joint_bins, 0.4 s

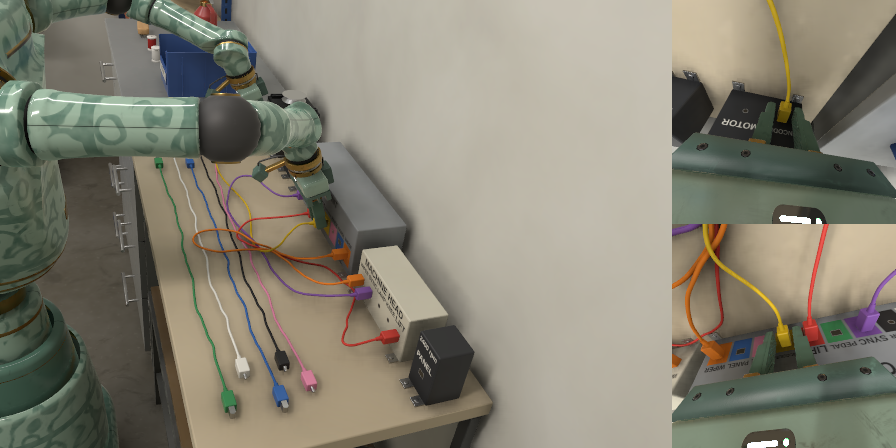R joints 104 19 -116 79 -116 69 -135, 611 -109 52, 31 0 -95, -1 100 0, 25. L joints 96 51 -104 89 -126 67 -153, 608 323 52, 39 1 -92, 0 100 1, 25. Torso joints 309. Base. Camera 211 -1048 705, 36 76 -54, 93 -35 12

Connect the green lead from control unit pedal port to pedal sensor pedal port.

136 132 128 139 129 133 130 58 136 133 128 138 128 136 127 58 128 128 128 128
